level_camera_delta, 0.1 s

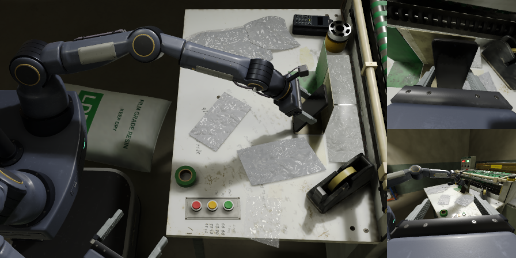R -168 957 327, 54 7 84, 84 -5 -54, 110. L 279 1141 745, 71 70 -5, -3 -4 -100, 74. Camera 1232, -5 86 52, 100 5 0

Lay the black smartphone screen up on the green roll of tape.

R500500500500500500500 L474484493485498504486
